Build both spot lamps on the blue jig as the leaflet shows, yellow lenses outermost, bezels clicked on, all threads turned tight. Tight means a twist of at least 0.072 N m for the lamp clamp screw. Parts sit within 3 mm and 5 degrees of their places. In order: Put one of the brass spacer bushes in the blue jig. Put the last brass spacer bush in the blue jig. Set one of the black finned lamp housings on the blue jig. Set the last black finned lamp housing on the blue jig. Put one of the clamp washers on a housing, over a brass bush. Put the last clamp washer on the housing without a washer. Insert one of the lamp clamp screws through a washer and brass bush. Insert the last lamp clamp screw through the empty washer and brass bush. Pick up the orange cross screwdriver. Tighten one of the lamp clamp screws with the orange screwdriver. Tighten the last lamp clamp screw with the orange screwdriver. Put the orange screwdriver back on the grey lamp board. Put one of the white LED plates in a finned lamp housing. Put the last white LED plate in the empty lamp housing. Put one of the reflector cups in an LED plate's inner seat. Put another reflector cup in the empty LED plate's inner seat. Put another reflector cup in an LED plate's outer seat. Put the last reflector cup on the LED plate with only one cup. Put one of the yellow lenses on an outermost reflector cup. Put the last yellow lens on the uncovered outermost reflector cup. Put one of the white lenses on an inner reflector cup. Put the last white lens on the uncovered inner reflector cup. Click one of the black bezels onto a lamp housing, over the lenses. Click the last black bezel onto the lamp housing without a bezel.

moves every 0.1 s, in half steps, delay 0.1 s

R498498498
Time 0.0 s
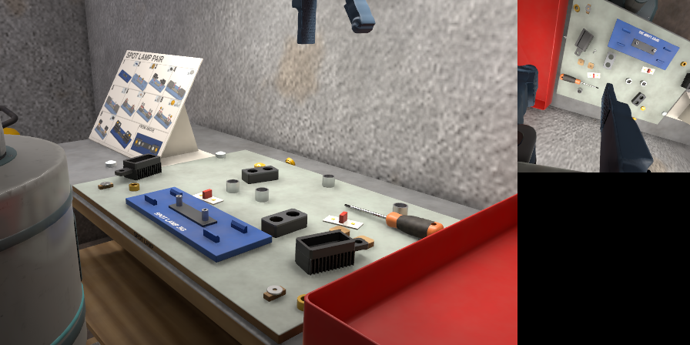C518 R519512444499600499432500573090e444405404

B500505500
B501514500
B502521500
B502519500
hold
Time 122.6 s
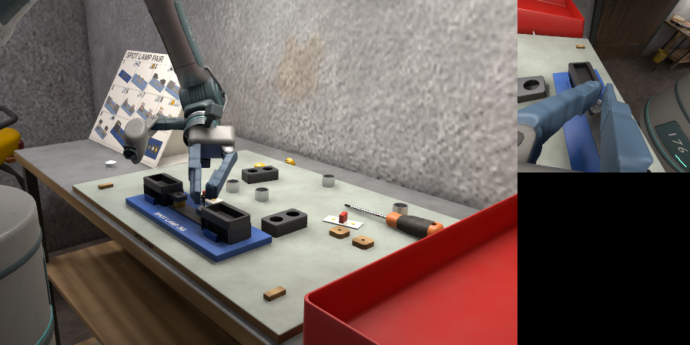C518 R477573437506548413401495490007e437458464

R500500498
R500500498
hold
R500500498
hold
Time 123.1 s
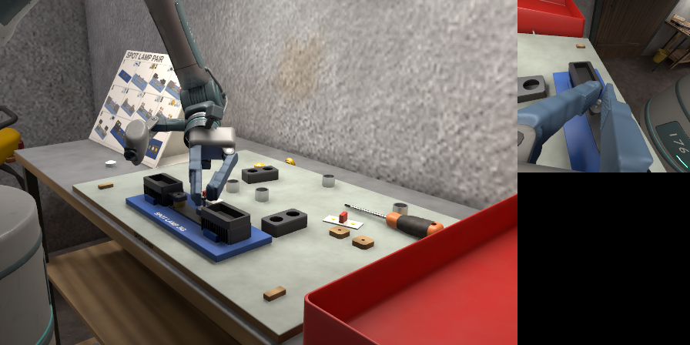C518 R477573437506548413401495490007e437458464

R500500498
hold
R498500498
R498500498
R498502500
R498502500
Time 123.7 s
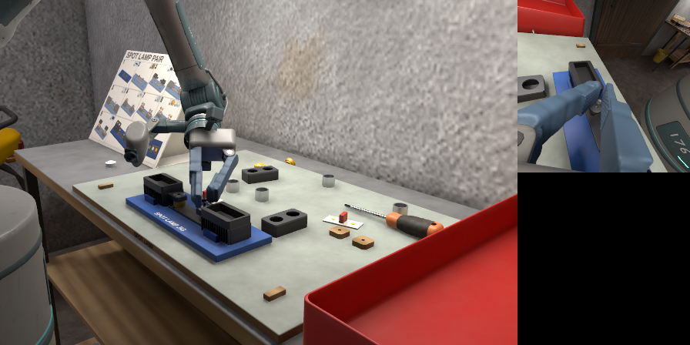C518 R477574437506548413401495490007e437459464

R500502498
hold
R498500500
R498502500
hold
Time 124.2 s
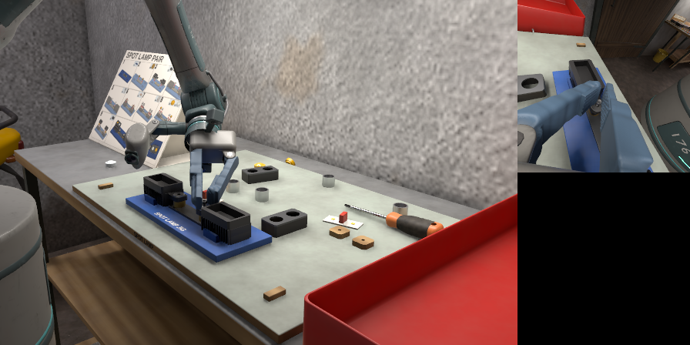C518 R477575437506548413401495490007e438459465

hold
R498498498
R498500498
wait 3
R498498500500500500505
hold
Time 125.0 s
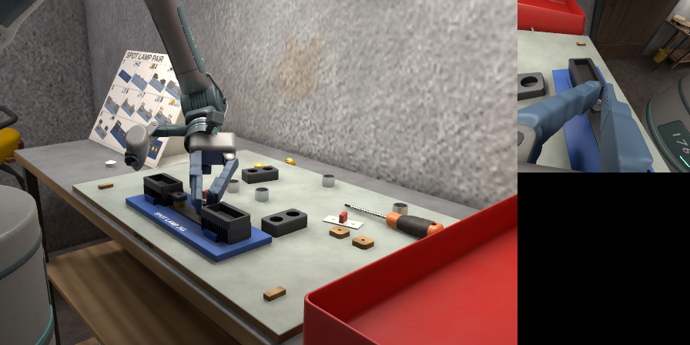C518 R477575437506548413401495490007e438460465

hold
hold
R498496498
hold
R498494498
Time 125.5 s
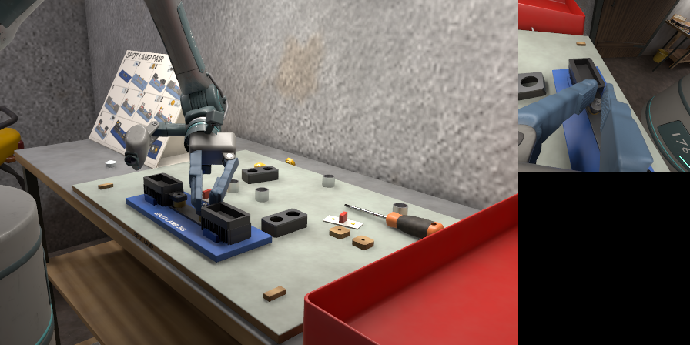C518 R477575437506548413401495490012e438460465

R498490498
R496484499500500500509
R495480497
R493480497
R494482499
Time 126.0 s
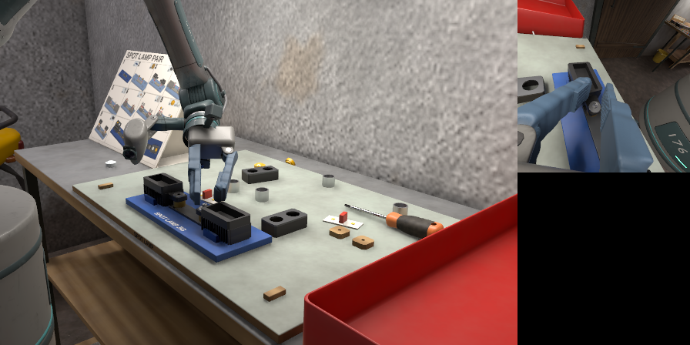C518 R476572437506548413401495490021e437458464

R496486499
R498492498
hold
hold
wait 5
R509486494
